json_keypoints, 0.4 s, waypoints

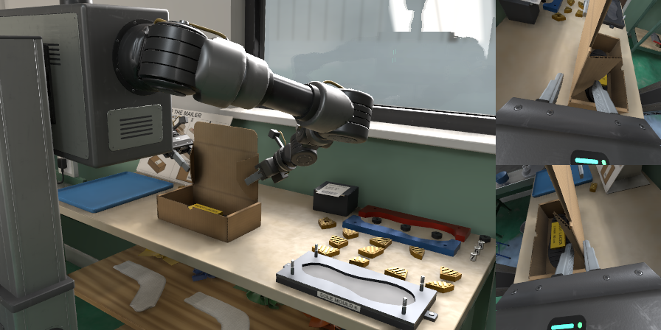R 563 -19 946, -5 82 -58, 100 7 0, 19. L 554 224 946, 5 -82 -57, -100 -5 0, 55. Base. Camera -444 -859 1346, 73 63 -26, 65 -76 1
{"right": {"points": [568.9, -117.0, 1015.0, 543.1, -20.4, 945.9, 582.0, -17.8, 946.0]}, "left": {"points": [548.3, 322.4, 1015.2, 516.1, 222.2, 946.3, 591.4, 226.3, 946.5]}, "base": [0.0, 0.0, 0.000]}

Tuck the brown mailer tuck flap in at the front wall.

{"right": {"points": [568.9, -116.5, 1014.9, 543.3, -19.9, 945.8, 581.7, -17.3, 945.9]}, "left": {"points": [564.4, 372.9, 1062.9, 530.4, 275.4, 989.9, 609.8, 280.0, 990.1]}}
